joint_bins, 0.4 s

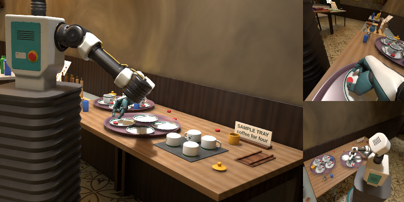R joints -12 55 117 95 -75 -28, 288 -261 861, -38 27 -88, 58 82 0, 21, tips 15 22 124, 15 73 125, 6 43 74, -10 40 66, -21 39 59. Torso joints 368. Base. Camera -1281 -871 1320, 94 26 -22, 27 -96 5

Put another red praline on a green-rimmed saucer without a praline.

136 169 125 150 154 137 65 128 122 129 128 132 129 128 128 128 128 128 129 128 128 129 128 128 128 128
